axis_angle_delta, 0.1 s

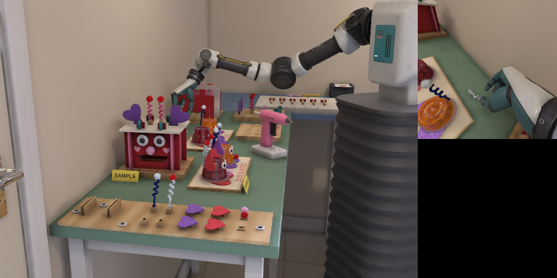R 560 -505 71, -1 32 -95, 100 -2 -2, 7, tips 15 31 124, 16 62 124, 6 44 74, -10 40 65, -22 39 59. Base. Camera 1005 1120 434, -31 -91 -27, -95 32 0

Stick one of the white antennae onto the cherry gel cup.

position: 0.2 0.3 -4.2; rotation: -0.94 -0.01 0.35 3.5; gripper: 1.1; thumb: 0.0 -0.3 0.1; index: 0.0 0.4 0.1; middle: 0.0 0.0 0.0; ring: 0.0 0.0 0.0; little: 0.0 0.0 0.0
base: 0.0 0.0 0.0
